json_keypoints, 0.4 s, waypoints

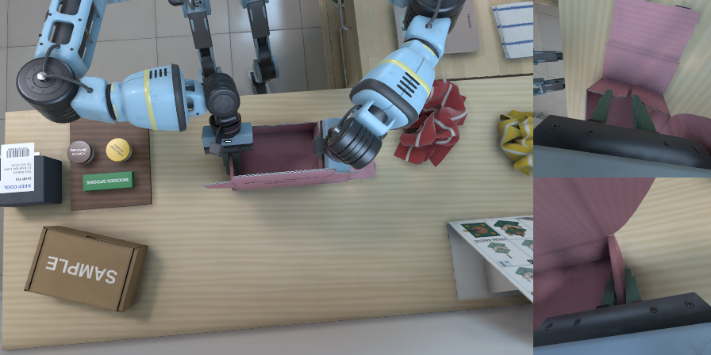R 559 -75 29, 61 -7 -79, -12 -99 -1, 11. L 558 145 74, -20 -5 -98, 97 -13 -19, 34. Base. Camera 694 -34 860, -12 4 -99, 21 98 2
{"right": {"points": [485.3, -66.7, 123.8, 560.8, -59.5, 29.5, 557.1, -90.2, 29.3]}, "left": {"points": [581.5, 151.2, 190.9, 584.0, 141.3, 68.3, 531.3, 148.3, 78.7]}, "base": [0.0, 0.0, 0.000]}

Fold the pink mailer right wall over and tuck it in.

{"right": {"points": [486.5, -65.9, 102.6, 562.3, -59.5, 8.5, 558.6, -90.1, 8.5]}, "left": {"points": [584.1, 151.2, 179.4, 584.7, 142.1, 56.7, 531.9, 149.0, 68.0]}, "base": [-0.1, -0.2, 0.000]}
